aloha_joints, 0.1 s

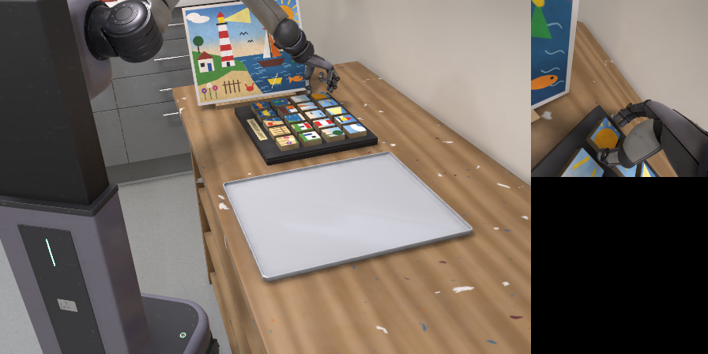R joints 122 11 -36 94 -66 3 103, 480 -475 51, 0 -1 -100, 52 -85 1, 47, tips 13 9 104, 20 68 105, 5 68 105, -9 36 47. Torso joints 749. Base. Camera -925 -725 610, 83 25 -51, 26 -96 -5
[2.122, 0.186, -0.620, 1.643, -1.143, 0.055, 1.800, 0.58, 0.013, 0.009, 0.104, 0.020, 0.068, 0.105, 0.005, 0.068, 0.105, -0.009, 0.036, 0.047, 0.749, 0.000, 0.000, 0.000]

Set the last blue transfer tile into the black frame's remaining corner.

[2.210, 0.196, -0.642, 1.702, -1.192, 0.077, 1.754, 0.58, 0.013, 0.009, 0.104, 0.020, 0.068, 0.105, 0.005, 0.068, 0.105, -0.009, 0.035, 0.051, 0.749, 0.000, 0.000, 0.000]
